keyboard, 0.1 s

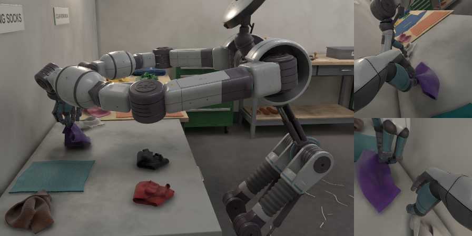R -515 493 1534, 0 100 0, -80 0 -61, 49, tips 21 23 153, 30 93 154, 6 93 154. L -464 457 1370, 1 100 0, 4 0 -100, 3, tips 22 -49 151, 30 -73 155, 6 -73 154. Base. Camera 1394, 0 30 95, 100 -1 0

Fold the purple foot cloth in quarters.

L> a2 f7 s2 x3
